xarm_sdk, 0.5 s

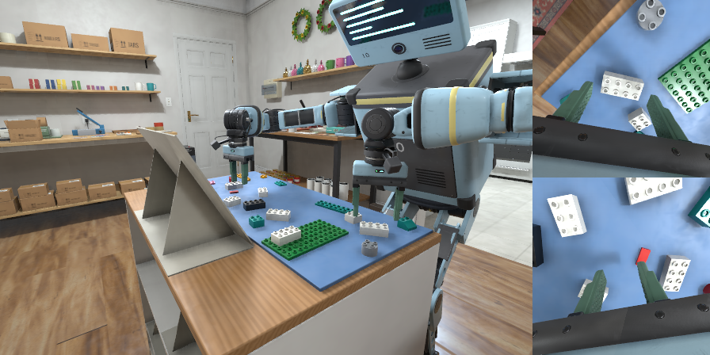R 527 -379 66, 0 -1 -100, 17 -99 1, 45. L 447 98 61, 0 0 -100, 54 -84 0, 78. Base. Camera 1013 414 304, -59 -77 -24, -79 61 -2
right.set_servo_cartesian([526.6, -379.3, 66.1, 179.2, 0.2, 9.7])
right.set_gripper_position(351)
left.set_servo_cartesian([446.7, 98.4, 61.5, -179.9, 0.0, 32.7])
left.set_gripper_position(603)
base.move(0.0, 0.0, 0.0)

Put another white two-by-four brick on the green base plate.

right.set_servo_cartesian([500.3, -466.2, 59.3, 179.4, 0.0, -7.5])
